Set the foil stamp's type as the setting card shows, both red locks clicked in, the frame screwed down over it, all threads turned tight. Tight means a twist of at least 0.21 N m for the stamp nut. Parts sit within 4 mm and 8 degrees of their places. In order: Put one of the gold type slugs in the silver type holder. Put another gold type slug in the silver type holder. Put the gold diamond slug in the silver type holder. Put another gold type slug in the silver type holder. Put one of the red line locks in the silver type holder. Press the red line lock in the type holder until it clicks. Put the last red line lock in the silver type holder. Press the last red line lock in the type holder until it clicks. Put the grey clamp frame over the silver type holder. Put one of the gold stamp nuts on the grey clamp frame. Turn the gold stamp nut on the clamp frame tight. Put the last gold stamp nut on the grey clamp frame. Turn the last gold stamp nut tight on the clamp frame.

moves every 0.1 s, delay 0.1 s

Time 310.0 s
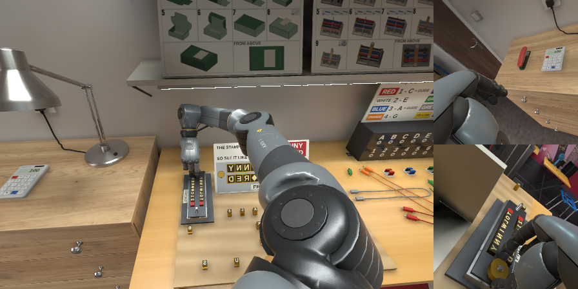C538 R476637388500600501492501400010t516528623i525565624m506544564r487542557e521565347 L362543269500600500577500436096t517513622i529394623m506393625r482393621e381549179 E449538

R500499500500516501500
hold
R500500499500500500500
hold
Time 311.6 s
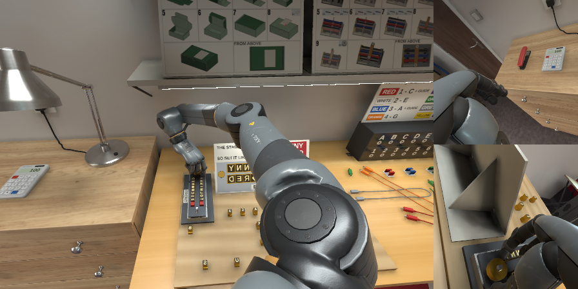C538 R476636387498600500580501440019t516522623i526571625m506544564r487542557e515558347 L362543269500600500577500436096t517513622i529394623m506393625r482393621e381549180 E449538

R502500500500444499500t501499500i500501500m500499507r500499506
R502501500500449499500m500500505r500499505
R502502500500456500500t500499500m500500504
R501501500500474500500i500501500r500500502
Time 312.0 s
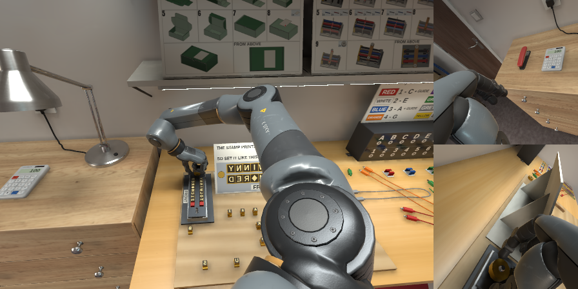C538 R477637387500600499598501519019t517521623i526571625m506543572r487540564e522549348 L362544269500600500577500436096t517513622i529394623m506393625r482393621e381550180 E449538

R500500499500492500500r500500501
hold
hold
Rt500502500i500498500
